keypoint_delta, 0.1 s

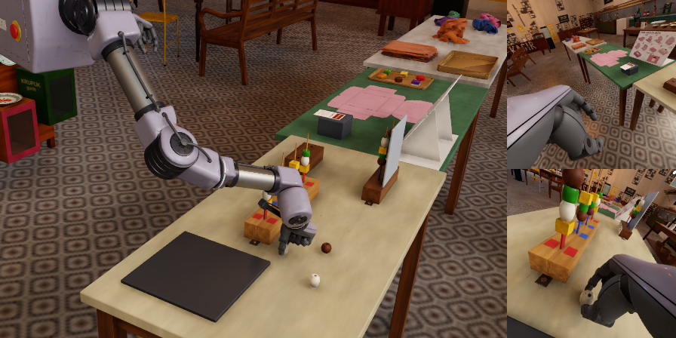R 133 834 1283, -22 97 11, 52 2 85, 10, tips 14 28 124, 22 62 125, 5 44 71, -11 40 63, -27 38 57. L -352 524 2072, 28 93 -25, -56 -6 -82, 18, tips 15 -24 124, 22 -69 126, 5 -44 74, -11 -40 66, -27 -38 59. Base. Camera 857, 2 43 90, 100 -6 0

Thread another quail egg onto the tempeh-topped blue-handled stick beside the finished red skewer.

R502468508504501507494500491t502508498i499493498m500500498r500500498l500500498 L500500500498500496503500503t500500500i500500500m500500500r500500500l500500500 B500500500
